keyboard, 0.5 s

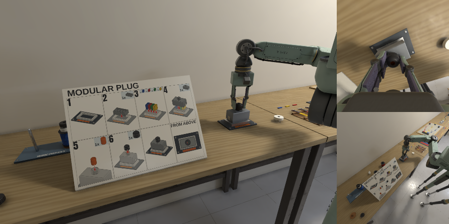R 312 293 761, 0 100 0, 99 0 -13, 33. Base. Camera 390, -2 38 92, 100 5 0

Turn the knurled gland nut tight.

> e1 x8
